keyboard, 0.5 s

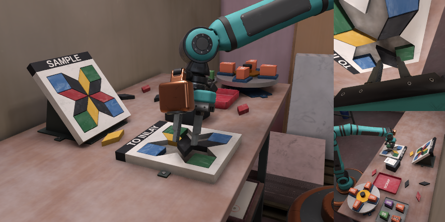R 36 305 653, -16 94 -30, 88 0 -47, 37. Camera 367, -1 34 94, 100 3 0

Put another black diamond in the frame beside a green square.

> d1 f3 x9
